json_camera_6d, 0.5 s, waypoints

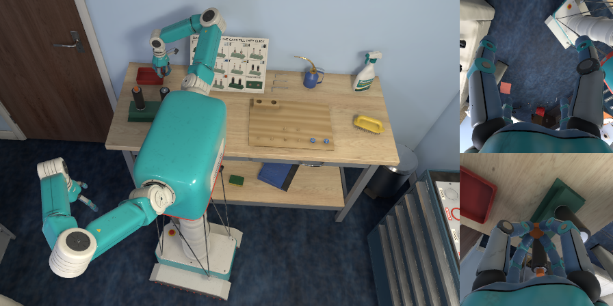R -341 -406 1894, -3 57 82, -23 80 -56, 16, tips 0 -14 122, 15 0 122, 0 15 122, -15 0 122. L -527 174 1267, -3 57 82, 23 -80 56, 126, tips 0 73 123, 73 0 123, 0 -73 123, -73 0 123. Base. Camera 1552, 3 -56 -83
{"right": {"position": [-0.341, -0.406, 1.894], "rotation": [0.973, 0.203, -0.107, -0.228, 0.796, -0.561], "gripper": 0.016, "thumb": [0.000, -0.014, 0.122], "index": [0.015, 0.000, 0.122], "middle": [0.000, 0.015, 0.122], "ring": [-0.015, 0.000, 0.122]}, "left": {"position": [-0.527, 0.174, 1.267], "rotation": [-0.974, -0.204, 0.101, 0.225, -0.797, 0.561], "gripper": 0.126, "thumb": [0.000, 0.073, 0.123], "index": [0.073, 0.000, 0.123], "middle": [0.000, -0.073, 0.123], "ring": [-0.073, 0.000, 0.123]}, "base": [0.000, 0.000, 0.000]}

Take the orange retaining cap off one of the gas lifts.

{"right": {"position": [-0.353, -0.375, 2.028], "rotation": [0.973, 0.203, -0.106, -0.227, 0.798, -0.558], "gripper": 0.002, "thumb": [0.000, -0.006, 0.117], "index": [0.001, 0.000, 0.115], "middle": [0.000, 0.002, 0.115], "ring": [-0.001, 0.000, 0.115]}, "left": {"position": [-0.527, 0.174, 1.267], "rotation": [-0.974, -0.204, 0.102, 0.225, -0.796, 0.561], "gripper": 0.126, "thumb": [0.000, 0.073, 0.123], "index": [0.073, 0.000, 0.123], "middle": [0.000, -0.073, 0.123], "ring": [-0.073, 0.000, 0.123]}, "base": [0.000, 0.000, 0.000]}
